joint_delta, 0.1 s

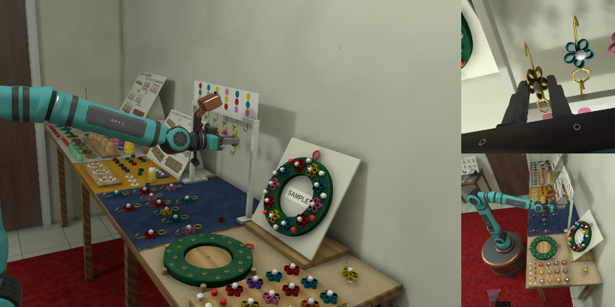R joints 7 -4 112 -21 -16 20, 816 -76 299, 100 -3 -6, 3 100 0, 26. Base. Camera 91 -1139 601, 54 80 -26, 84 -54 6

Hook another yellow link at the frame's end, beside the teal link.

R504522490512449489496 B500500500
